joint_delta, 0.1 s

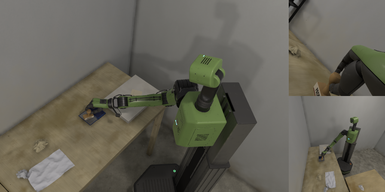R joints -6 32 96 -16 32, 558 -354 104, 62 -6 -78, 78 -7 63, 14, tips 15 26 124, 15 65 125, 7 44 63, -11 42 56. Torso joints 687. Camera 498 703 1498, -16 -64 -75, -99 12 12

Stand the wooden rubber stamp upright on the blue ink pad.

R449589499527587486t501518495i502485495m500500500r500500500
